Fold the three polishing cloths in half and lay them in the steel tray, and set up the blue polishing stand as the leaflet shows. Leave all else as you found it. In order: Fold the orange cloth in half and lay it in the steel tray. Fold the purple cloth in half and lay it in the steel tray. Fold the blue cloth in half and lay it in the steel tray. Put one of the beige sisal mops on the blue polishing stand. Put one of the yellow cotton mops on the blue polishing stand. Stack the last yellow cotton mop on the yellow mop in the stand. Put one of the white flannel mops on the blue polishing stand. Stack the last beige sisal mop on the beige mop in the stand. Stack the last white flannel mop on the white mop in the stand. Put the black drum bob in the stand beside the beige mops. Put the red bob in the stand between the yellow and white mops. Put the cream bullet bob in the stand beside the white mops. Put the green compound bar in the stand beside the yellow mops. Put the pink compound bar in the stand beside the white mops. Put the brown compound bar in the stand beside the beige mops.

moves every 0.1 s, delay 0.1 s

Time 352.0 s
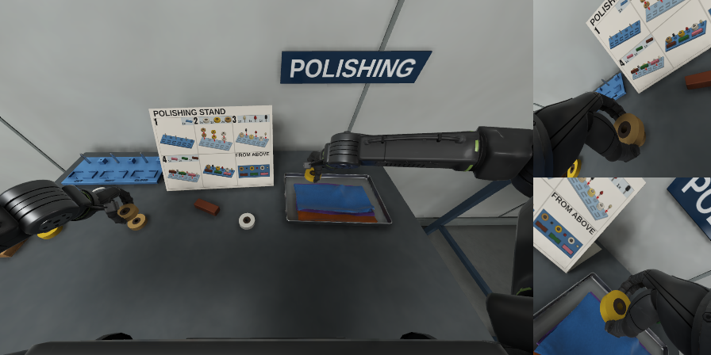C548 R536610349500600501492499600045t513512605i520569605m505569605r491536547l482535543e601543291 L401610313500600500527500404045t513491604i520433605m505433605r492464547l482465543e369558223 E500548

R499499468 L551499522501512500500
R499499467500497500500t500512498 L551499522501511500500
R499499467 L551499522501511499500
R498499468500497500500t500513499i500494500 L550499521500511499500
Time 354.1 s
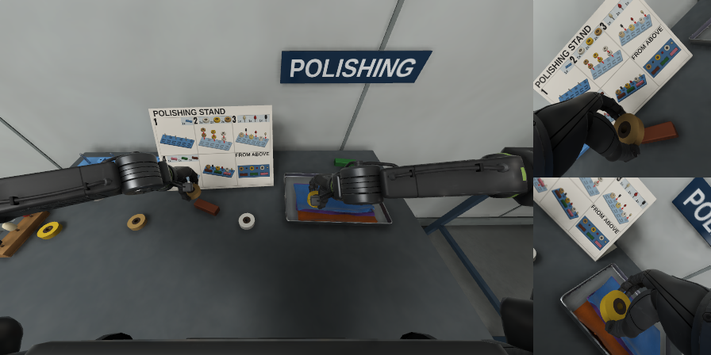C548 R534610325500600500485500599045t513512604i520569606m505569605r491536547l482535543e608543283 L439610331500600500498500400045t513491604i520433605m505433605r492464547l482465543e376553266 E500548

B502514503
B503522505
B503530506
B504538507
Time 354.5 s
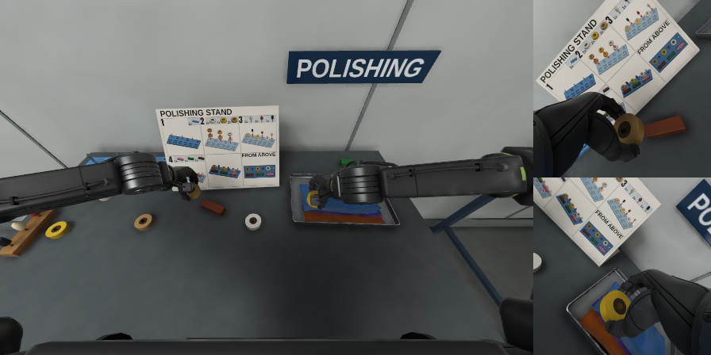C548 R534610325500600500485500599045t513512604i520569606m505569605r491536547l482535543e609543283 L439609331499600500498500400045t513491604i520433605m505433605r492464547l482465543e376553266 E500548

B505544508
B506550509
B507555510
B507559511
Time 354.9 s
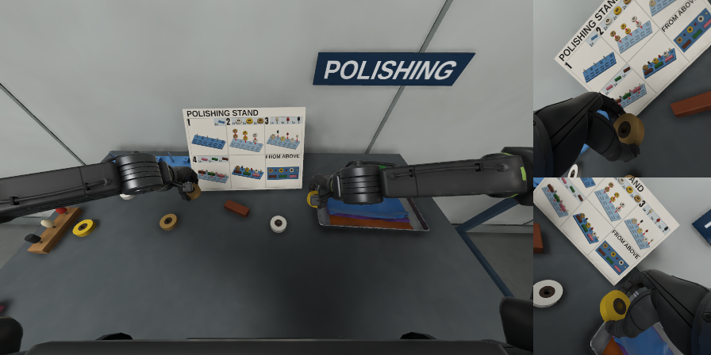C548 R534610325500600500485500599045t513512604i520569606m505569605r491536547l482535543e611543283 L439609331500600500498500400045t513491604i520433605m505433605r492464547l482465543e379553266 E500548

B507563512
B507566512
B508568512
B508569513
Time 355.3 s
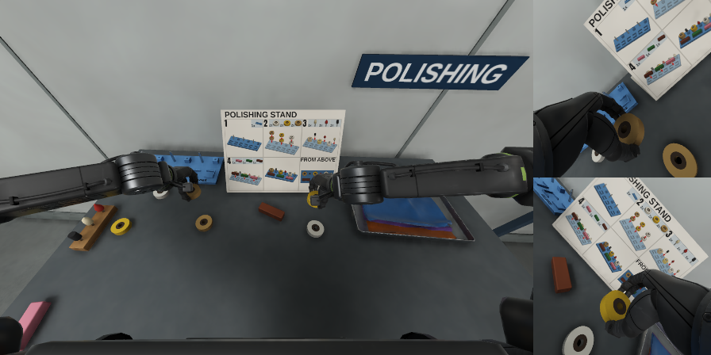C548 R534610325500600500485500599045t513512604i520569606m505569605r491536547l482535543e612543282 L439609331500600500498500400045t513491604i520433605m505433605r492464547l482465543e380553266 E500548

B508570513
B508569513
Lt499489500i501505500 B508567512
B507564512
